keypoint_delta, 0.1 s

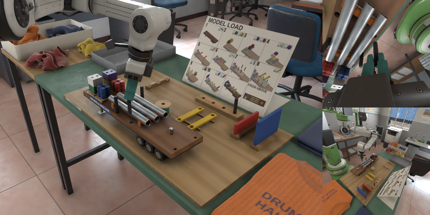R -102 431 801, -28 96 2, -8 0 -100, 11. Base. Camera 606, -1 51 86, 100 2 0

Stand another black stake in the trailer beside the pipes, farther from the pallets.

R500503500498500490500500511 B500500500
